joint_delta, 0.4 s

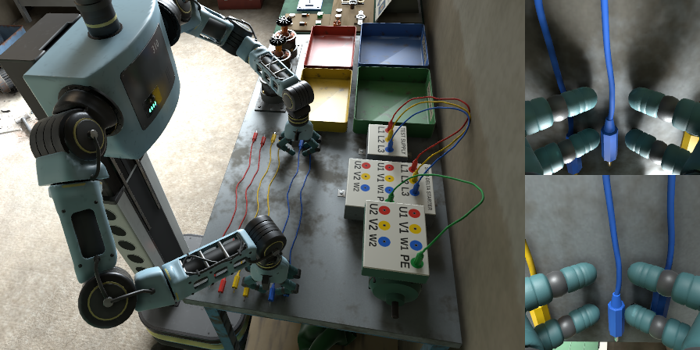R joints 20 47 -48 104 46 -84 41, 393 -232 -7, 0 0 -100, 100 3 0, 20, tips 19 -18 109, 19 18 109, -19 17 108, -19 -18 109. L joints 23 47 -52 105 47 -83 46, 392 224 -7, 0 0 -100, -100 -1 0, 21, tips 19 18 109, 19 -18 109, -19 -18 109, -19 18 109. Torso joints 783. Base. Camera 539 -645 894, -20 63 -75, 97 20 -9

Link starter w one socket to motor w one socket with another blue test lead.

R500499500498501500499489t500506500i500495500m500496501r500505500 L500499500498500501499489t500494500i500505500m500505500r500495500 B500500500
